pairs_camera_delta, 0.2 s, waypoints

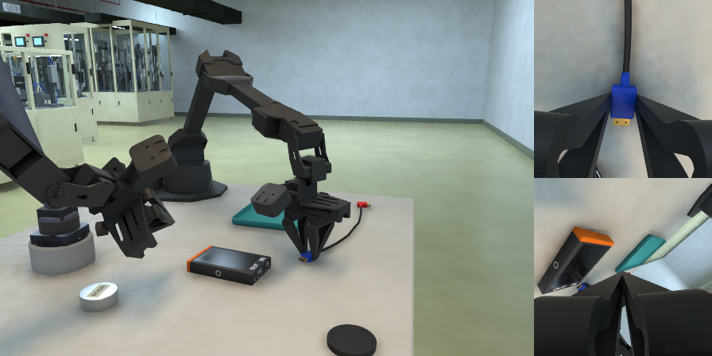R -152 66 645, 48 29 83, -47 -71 52, 0. L 73 130 721, 5 97 25, 72 14 -68, 19. Camera 309, -1 -97 -24

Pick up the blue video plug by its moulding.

R: position x=+1 y=+6 z=+0 rotation rx=-0.1 ry=-0.1 rz=-0.1 | L: position x=-1 y=-4 z=-1 rotation rx=+0.4 ry=+1.0 rz=+0.5 grip=-4
